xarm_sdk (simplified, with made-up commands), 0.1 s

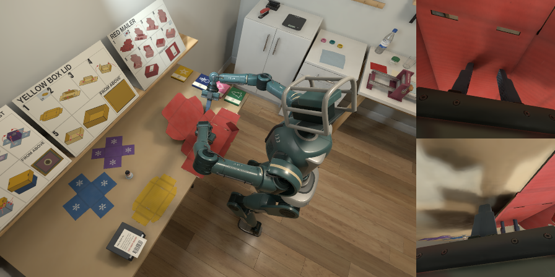R 576 -165 825, -15 64 -75, -97 -22 0, 0. L 467 40 817, 0 -26 -97, 100 -1 0, 44. Base. Camera 168 716 1957, 22 -51 -83, -88 -48 6
right.set_servo_cartesian([576.0, -165.3, 825.1, 179.9, 41.3, -77.1])
right.set_gripper_position(0)
left.set_servo_cartesian([467.3, 40.3, 816.9, 179.8, 15.1, 89.2])
left.set_gripper_position(342)
base.move(0.0, 0.0, 0.0)

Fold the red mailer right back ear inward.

right.set_servo_cartesian([549.5, -164.5, 836.8, 180.1, 40.5, -80.1])
right.set_gripper_position(1)
left.set_servo_cartesian([464.0, 41.4, 808.1, 180.2, 14.9, 89.0])
left.set_gripper_position(345)
base.move(0.1, 0.0, 0.0)
